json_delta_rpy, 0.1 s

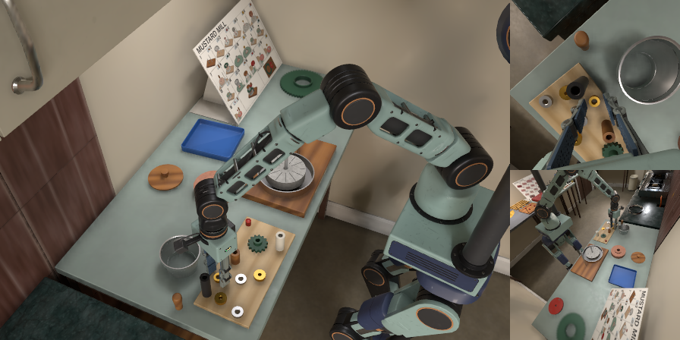R 434 387 37, 0 0 -100, 97 -26 0, 40. Base. Camera 12 888 1070, 37 -59 -72, -85 -53 0

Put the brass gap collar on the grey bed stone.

{"arm": {"position": {"x": -0.2, "y": 0.3, "z": -1.0}}}
